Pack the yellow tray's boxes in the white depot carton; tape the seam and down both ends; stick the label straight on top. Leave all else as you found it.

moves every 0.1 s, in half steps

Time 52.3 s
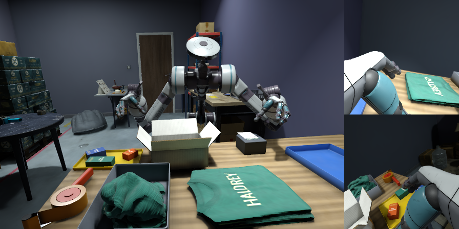C515 R438569519548561438424494435119t521486652i530630654m506630655e433631640 L619572481439566456462525589119t521513652i530370654m506370654e693615604

hold
R500496500e490490510 L500496500
R500488500e470466529 L500488500e496492499
R500476500e457444545 L500476500e494484497
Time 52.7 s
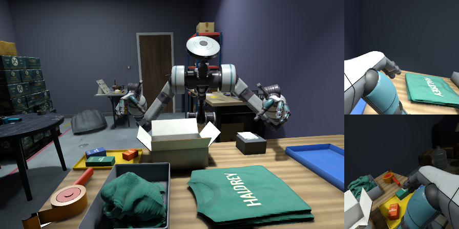C515 R438567519548562438424493435119t521486652i530630654m506630655e431628643 L619570481439565456462525589119t521513652i530370654m506370654e693614604

R500466500e456430546 L499466501e494474497
R499456501e459422541 L500456500e494464497
R500446500e460416534 L500446500e497456494
R500438500e460412528 L500436500e499450490
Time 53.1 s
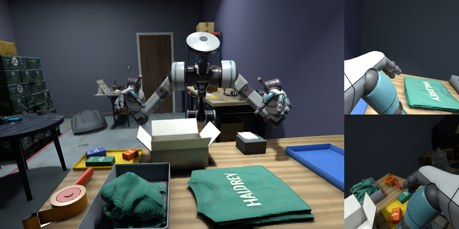C515 R438558519548561438424493435119t521486652i530630654m506630655e422612650 L619560481439565456462525589119t521513652i530370654m506370654e692608603

R500440500497500500500e469420522 L500438500499500499500e499452493
R499446501e479430518 L500446500e497456497
R500452500e486438514 L500454500e496458501
R500450500e486438511 L500452500499500501500e496456501
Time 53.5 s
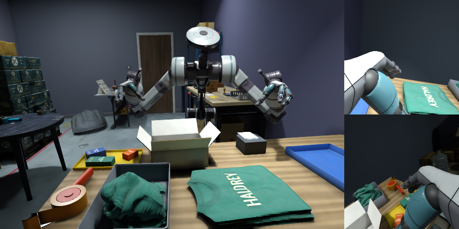C515 R438547519548561437424493435119t521486652i530630654m506630655e417597654 L619549481439565455462525589119t521513652i530370654m506370654e691598602

R500454500e490440513 L501454499e494458503
R501454501e490440513 L500452500e494456500
R501452501e489438511 L500448500e493454499
R500448500e490436510 L500448500e493454499
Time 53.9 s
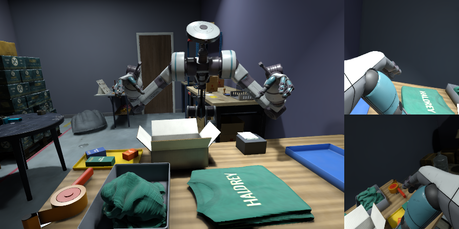C515 R438537519548561437424493435119t521486652i530630654m506630655e414585656 L619539481438565455462526589119t521513652i530370654m506370654e690589602

R500448500e491438511 L500450500e491454503
R500450500e493438513 L500450500e491452506
R499450501e493436516 L500448503e491450506
R499448501499500501500e491434514 L500448503e491450506
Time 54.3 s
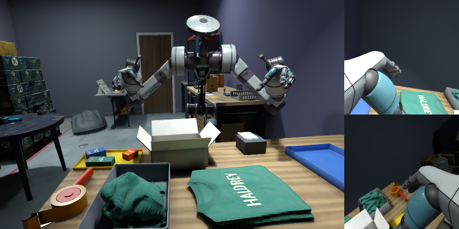C515 R438526519548561437424493435119t521486652i530630654m506630655e413572658 L619528481438565455462526589119t521513652i530370654m506370654e689580602

R499452501e494438514 L501452501e490454507
R501456501e493438513 L500456500e489456508
R500458500e491438514 L500456500e487456510
R500458500e490434515 L500460500e487456510
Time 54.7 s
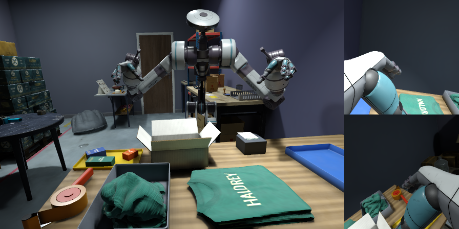C515 R438517519548560436424492435119t521486652i530630654m506630655e411560661 L619519481438564455462526589119t521513652i530370654m506370654e686571604

R500466500501500499500e489436517 L500468500e486460514
R500478500e491442520 L500478500e484464518
R499494499503500500500e490452518 L499494499501500499500e484476515
R500504500503500500500e487464515 L499506499503500500500e489492508
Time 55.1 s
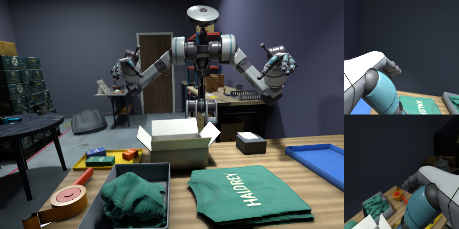C515 R438513519548561437424493435119t521486652i530630654m506630655e409548665 L619516481438565455462526589119t521513652i530370654m506370654e683564607

R499510499 L500514497
hold
hold
hold
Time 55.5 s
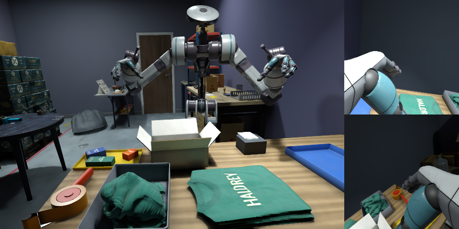C515 R438515519549561438424494435119t521486652i530630654m506630655e408546666 L619517480438565456462524589119t521513652i530370654m506370654e683564607

hold
B501499501
B503496502
B506490505
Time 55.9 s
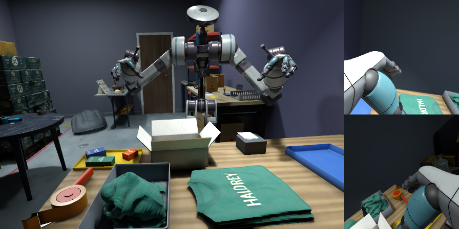C515 R438514518549561438425493435119t521486652i530630654m506630655e408546665 L619517481438565456462524589119t521513652i530370654m506370654e682564607

B509484509
B512479513
B515474515
B518470517
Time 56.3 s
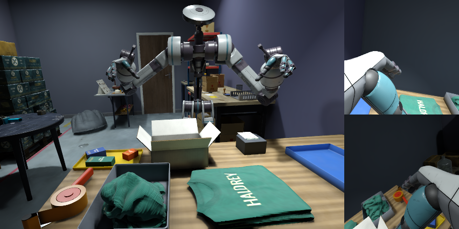C515 R433514510551561439427493432119t521486652i530630654m506630655e399546657 L616517479440565453459525588119t521513652i530370654m506370654e676564607

B521467519
B523464521
B524462522
B524461523
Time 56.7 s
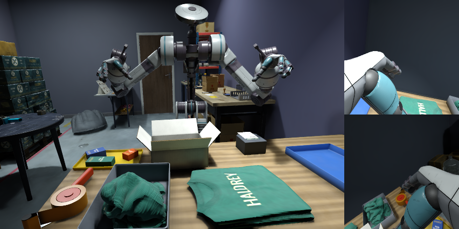C515 R426514495554561442431493428119t521486652i530630654m506630655e385546640 L611517474443565450454525585119t521513652i530370654m506370654e663564607

B524461523
B524461523
B523462522
B522464520
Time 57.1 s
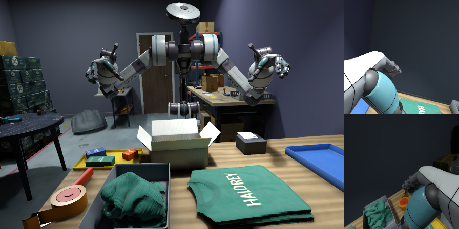C515 R420514479558561446436494424119t521486652i530630654m506630655e369546621 L606517470446565447448525582119t521513652i530370654m506370654e650564605

B520468518
B518472516
B515476514
B512481512
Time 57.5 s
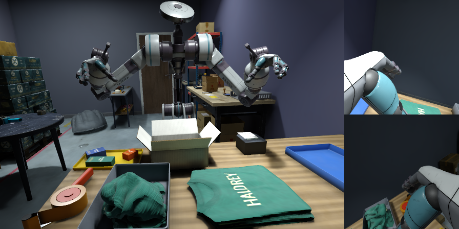C515 R416514467560561449439494421119t521486652i530630654m506630655e359546606 L602517466449565444445525580119t521513652i530370654m506370654e639564603

B508486509
R503498503 B505492505
hold
hold
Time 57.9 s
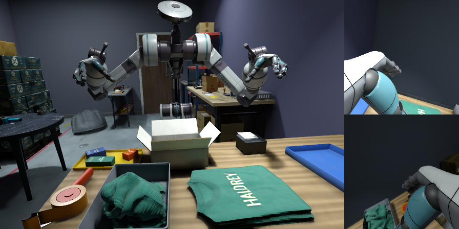C515 R415515464561561449440494420119t521486652i530630654m506630655e355546601 L601517465449565444444525579119t521513652i530370654m506370654e636564603

hold
hold
hold
hold
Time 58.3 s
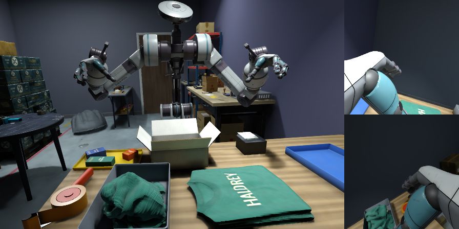C515 R416514464561561449440493420119t521486652i530630654m506630655e356546601 L601517466449565444444525579119t521513652i530370654m506370654e636564603

R508490506507496490500t500502501i500498501m500497500
R518478513514492477500t500506501i500494501m500494500
R524470516519490470500t500509501i500491501m500491500
R525470517521490468500t500510501i500490500m500490500
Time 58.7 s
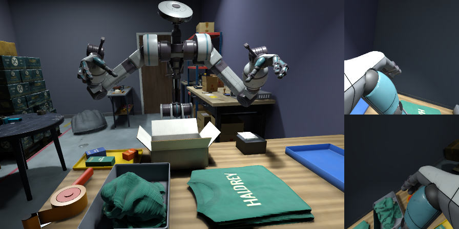C515 R420510467572556458444510417107t522494653i530621655m506622654e354544599 L601517466449565444444525579119t521513652i530370654m506370654e636564603

R525468517523488466500t500510500i500491500m500489500
R525468517523488466500t500510500i500491500m500489500
R527470519523488466500t500511500i500490500m500489500
R528470520523488466500t500510500i500490500m500490500
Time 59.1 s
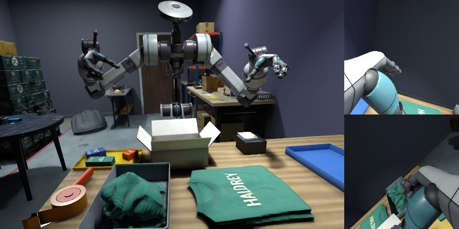C515 R426503471586542472456535417080t522507653i530608655m506608654e353542594 L601517465449565444444525579119t521513652i530370654m506370654e636564603

R528470520523488466500i500497500m500498500e507506476
R528470517521488465500t500499500m500499500
R528472517521488465500t499500500i500498500m500498500
R528472517521488468500t500503500i500498500m500498500
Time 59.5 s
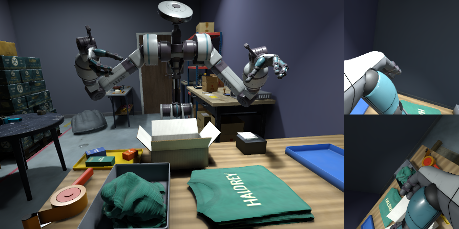C515 R432497476596523484474556421074t521510653i530605655m506605655e355543590 L601517465449565444444525579119t521513652i530370654m506370654e636564603

R528472520521488468500t501515499i500491499m500496499
R530472519523488466500t500501500i500499500m500499500
R531472520521488465500t500497500
R531472520523488466500i500503500
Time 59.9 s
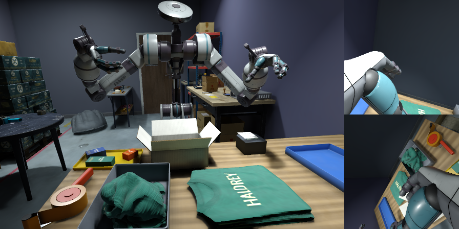C515 R438490480600502494494571430068t522514653i530603655m506604654e357545586 L601517465449565444444525579119t521513652i530370654m506370654e636564603

R531472520523490466500
R531472520523490466500
R531474520520488466500
R531472520520488466500
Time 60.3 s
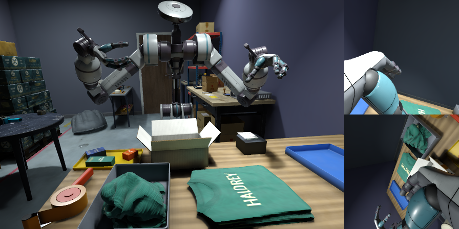C515 R444484484598479501517579442070t522513653i530603654m506604654e362550584 L601517465449565444444525579119t521513652i530370654m506370654e636564603

R531472517521488465500
R530474516523490466500
R527476513523490466500
R523476511524490468500
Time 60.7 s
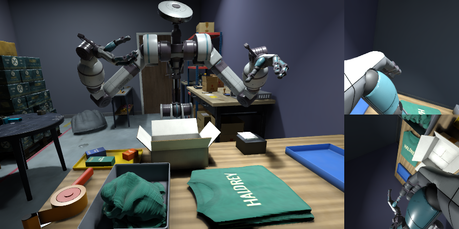C515 R450477487590457502540581456070t522513653i530603654m506604654e367555582 L601517465449565444444525579119t521513652i530370654m506370654e636564602

R520476509526492466500
R517476503527492468500
R514478497527494468500
R510480493527494470500
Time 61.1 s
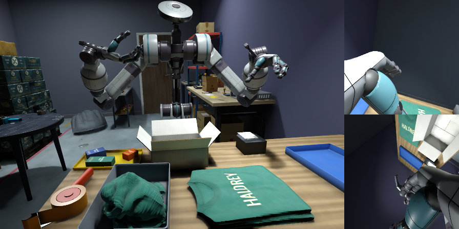C515 R453472487578438496559576474070t522513653i530603654m506604654e373560581 L601517465449565444444525579119t521513652i530370654m506370654e636564603

R506482492527494470500
R503480489530494471500e527522496
R499482484531496472500
R496482479533496473500
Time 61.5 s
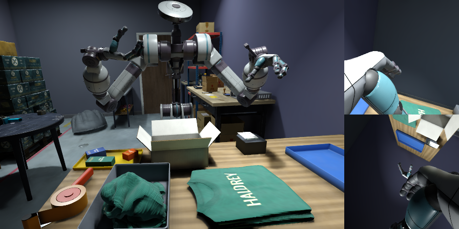C515 R452467484565426485574567491070t522513653i530603654m506604654e378564580 L601517465449565444444525579119t521513652i530370654m506370654e636564603

R492484474533498473500
R489484472533498473500
R485486470533498476500
R482486467534498478500
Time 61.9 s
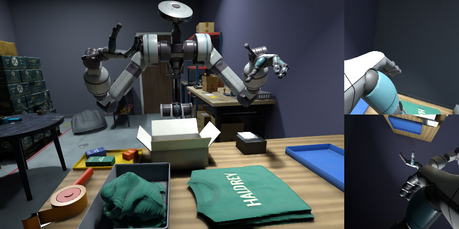C515 R449464478552421468584553507070t522513653i530603654m506604654e379565579 L601517465449565444444525579119t521513652i530370654m506370654e636564603

R483490466534498478500
R483494466536500476500
R483498466536500476500
R483500466536500476500
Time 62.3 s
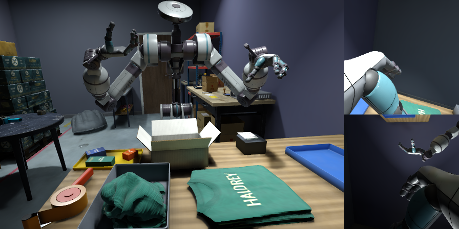C515 R445463470540424449592536518070t522513653i530603654m506604654e377564580 L601517465449565444444525579119t521513652i530370654m506370654e636564603

R482504465534500475500
R482508465536500476500
R482512465534502478500
R482514465534502478500
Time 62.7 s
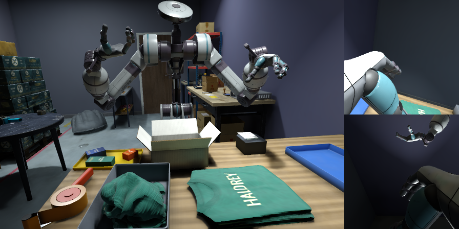C515 R441465462528432432596515524070t522513653i530603654m506604654e373561581 L601517465449565444444525579119t521513652i530370654m506370654e636564603

R483518463534502478500
R483520463537502478500
R483526463537502478500
R483530463536502479500
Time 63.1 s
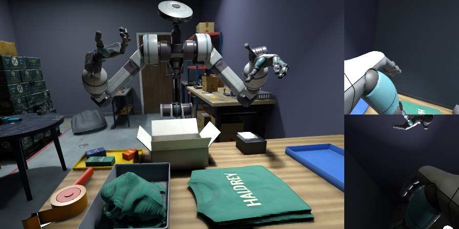C515 R437470454517448416597494524070t522513653i530603654m506604654e368556584 L601517465449565444444525579119t521513652i530370654m506370654e636564603

R485534462536502479500
R482536462536504479500
R483540463536504479500
R482542465536504479500
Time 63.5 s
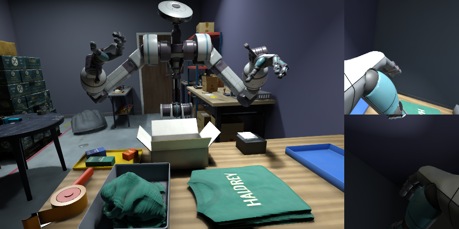C515 R434478446509468406595474518070t522513653i530603654m506604654e360549585 L601517465449565444444525579119t521513652i530370654m506370654e636564603

R483544466537504478500
R483546469537506478500
R483548472536508479500
R485550473536508479500
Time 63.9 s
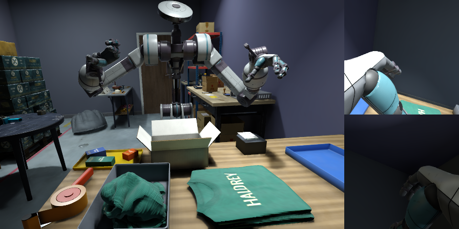C515 R430489439502491400590457506070t522513653i530603654m506604654e352537586 L601517465449565444444525579119t521513652i530370654m506370654e636564603

R485556476537508480500
R485560479537508480500
R485562482534508480500
R486566483536510479500
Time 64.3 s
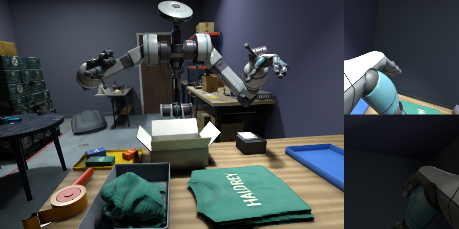C515 R427502435497515401583445489070t522513653i530603654m506604654e346525586 L601517465449565444444525579119t521513652i530370654m506370654e636564603

R486570486537512480500
R486570489537512480500
R486574491535512482500
R486574494534512480500
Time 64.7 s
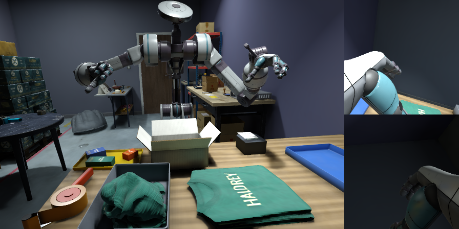C515 R424517433493540409573440468070t522513653i530603654m506604654e342515584 L601517465449565444444525579119t521513652i530370654m506370654e636564603

R484574496534514480500
R486576497535514482500e493462484
R486574500535516482500e494464483
R486574503535516482500
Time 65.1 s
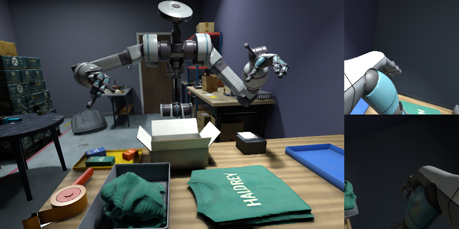C515 R421533433491561421560440447070t522513653i530603654m506604654e341508581 L601517465449565444444525579119t521513652i530370654m506370654e636564603

R486580508535518482500
R484576510534518483500
R486576514534518486500
R486578517534518486500
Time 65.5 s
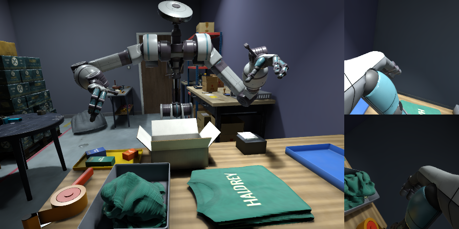C515 R418550436490579439546449427070t522513653i530603654m506604654e341507579 L601517465449565444444525579119t521513652i530370654m506370654e636564603

R486578520534520486500
R486578523534522486500
R484578527534524486500
R486580531533524487500
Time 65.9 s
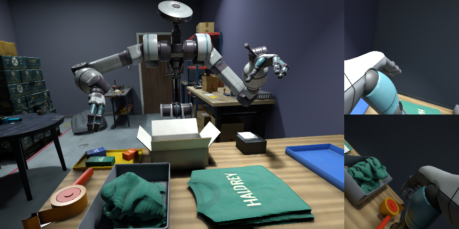C515 R414566441491591461529465411070t522513653i530603654m506604654e342510578 L601517465449565444444525579119t521513652i530370654m506370654e636564603

R486580531534522489500
R486578531534522489500
R484578530534524489500
R486576528531522489500
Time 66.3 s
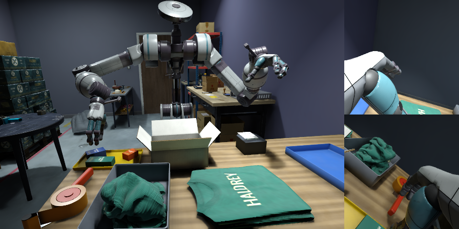C515 R412583449495599484512485402070t522513653i530603654m506604654e344514576 L601517465449565444444525579119t521513652i530370654m506370654e636564603

R490550518521514493500
R496518507509506497500
hold
hold
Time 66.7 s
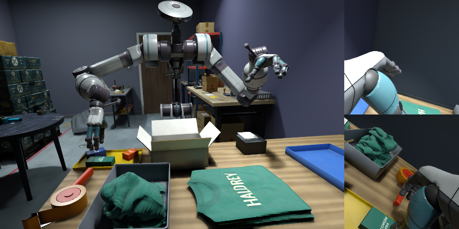C515 R411587451497599490508491401070t522513653i530603654m506604654e345516576 L601517465449565444444525579119t521513652i530370654m506370654e636564603

hold
R496536510510508496500e503506494
R490568518518514493500
R491578517517512494500
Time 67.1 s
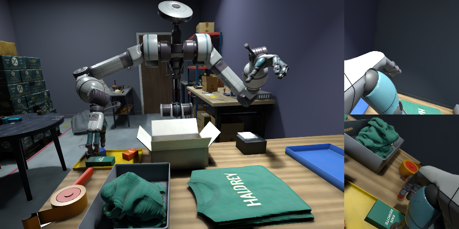C515 R410596453499600498502498400070t522513653i530603654m506604654e346518575 L601517466449565444444524579119t521513652i530370654m506370654e636564603

R497550506507506496500
R500526503
hold
hold
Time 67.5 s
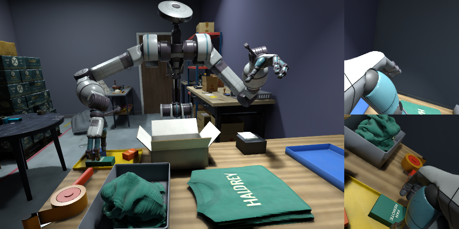C515 R410600454500600500500500400070t522513653i530603654m506604654e347521575 L601517466449565444444525579119t521513652i530370654m506370654e636564603

hold
hold
R496524501
R496546504t500502500i500498500m500498500
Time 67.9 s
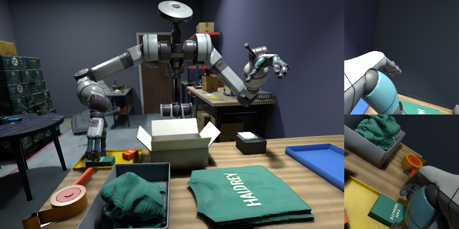C515 R409603454500600500500500400070t522513653i530603654m506604654e347521575 L601517465449565444444525579119t521513652i530370654m506370654e636564603

R497556506t500506500i500495500m500495500
R499544501i500495500m500495500
R499526499i500495500m500495500
R501512499t500504500i500495500m500495500
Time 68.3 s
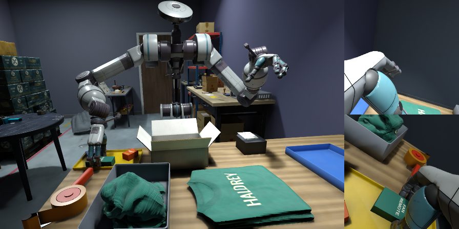C515 R409610454500600499500499400058t522518653i530597654m506598654e349525575 L601517466449565444444525579119t521513652i530370654m506370654e636564603

Ri500495500m500496501
Rt500504500i500495500m500496501
Rt500499500i500501500m500496501
Ri500501500m500495500
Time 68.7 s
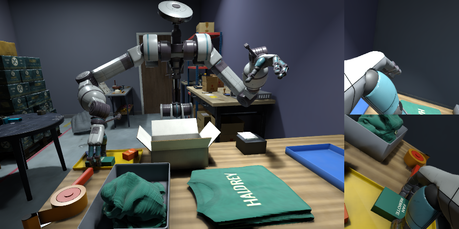C515 R409610453500600498500498400055t522520653i530595655m506596654e349525575 L601517466449565444444525579119t521513652i530370654m506370654e636564603

hold
Rm500499500
Rt500506499i500497500
Rt500511499i500493500m500499500
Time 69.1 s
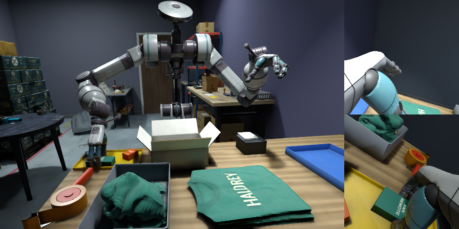C515 R409610454500600499500499400053t522520653i529596655m506593654e349525575 L601517466449565444444525579119t521513652i530370654m506370654e636564603

Rt500514498i500490499m500497499
R500492503
R500468503t500511499i500489499m500494499
R507436507499496501500
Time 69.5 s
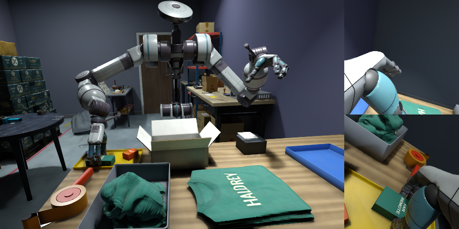C515 R409607454500600499500499400050t522522653i530593655m505593654e348524575 L601517465449565444444525579119t521513652i530370654m506370654e636564603

R520408511492490500500i500491499
R539402523484484498500t500513498i500493499
R555402530477480497500
R563406536473478496500
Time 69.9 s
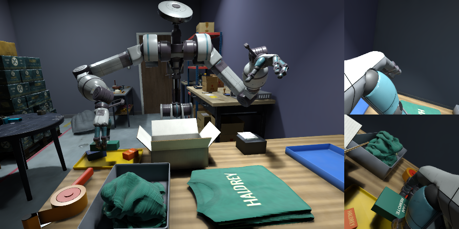C515 R418587458501599487511487402049t521522653i530592655m505592654e343515579 L601517466449565444444525579119t521513652i530370654m506370654e636564603

R565408537472476494500
R566408536472474494500
R566406536470474496500e480444522
R570412537472474497500e484450515
